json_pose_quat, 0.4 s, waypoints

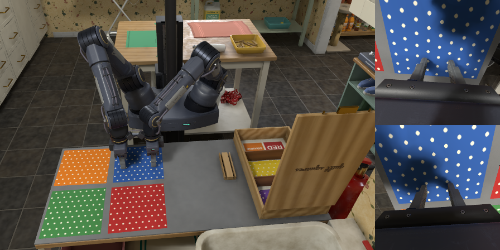R 451 -233 15, 0 0 -100, 100 2 0, 45. L 449 -110 14, 0 0 -100, -100 -2 0, 45. Base. Camera 1397 -86 946, -78 9 -62, 11 99 2
{"right": {"position": [0.451, -0.233, 0.015], "rotation": [0.001, -0.701, -0.713, -0.001], "gripper": 0.045}, "left": {"position": [0.449, -0.110, 0.014], "rotation": [0.002, 0.713, -0.701, 0.000], "gripper": 0.045}, "base": [0.000, 0.000, 0.000]}

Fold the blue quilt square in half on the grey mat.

{"right": {"position": [0.451, -0.233, 0.009], "gripper": 0.042}, "left": {"position": [0.449, -0.109, 0.008], "gripper": 0.042}}
